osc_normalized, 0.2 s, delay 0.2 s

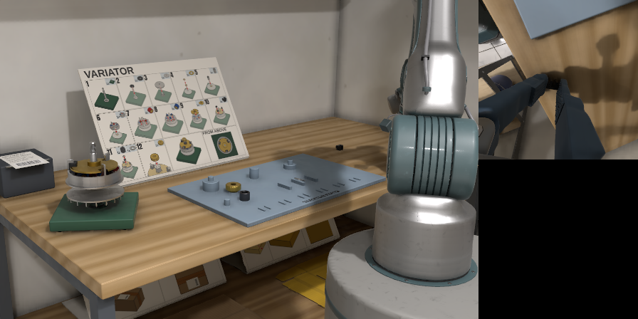R 373 -490 16, 17 -13 -98, 78 -59 21, 20. Base. Camera -404 795 460, 71 -65 -28, -68 -74 1

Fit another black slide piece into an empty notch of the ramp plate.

[0.004, 0.015, 0.029, 0.004, -0.005, 0.007, 0.74, 0.000, 0.000, 0.000]
